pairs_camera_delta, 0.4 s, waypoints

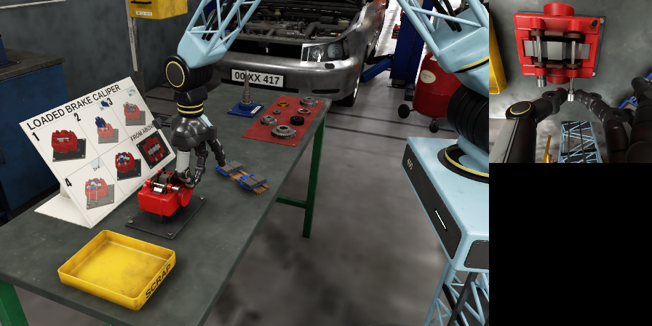R -130 38 968, -2 87 49, 37 -45 81, 9, tips 0 -16 175, 30 105 171, 0 16 178, -30 105 171. Base. Camera 620, 2 -87 -48

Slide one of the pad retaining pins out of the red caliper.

position x=+28 y=+6 z=-10 rotation rx=-0.1 ry=+0.2 rz=-0.3 grip=-9 thumb thumb_x=+0 thumb_y=+21 thumb_z=-10 index index_x=+0 index_y=-9 index_z=+5 middle middle_x=+0 middle_y=-33 middle_z=-18 ring ring_x=+0 ring_y=-9 ring_z=+5 | base forward=+0 left=+0 turn_left=+0.0
